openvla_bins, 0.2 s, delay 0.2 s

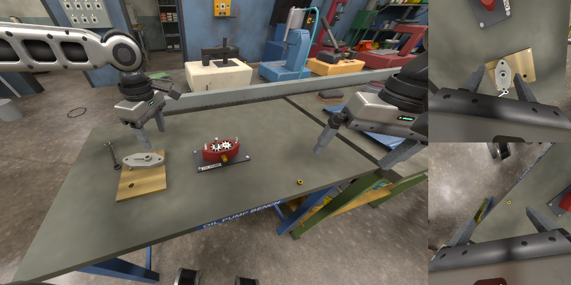R 284 27 296, 0 73 69, -95 -22 23, 110. L -170 -19 409, 0 73 69, -28 66 -70, 64. Base. Head 7 43. Camera 392, 0 -73 -69

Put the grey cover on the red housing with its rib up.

128 128 128 128 128 128 255 111 137 133 128 114 113 170 128 128 128 128 128
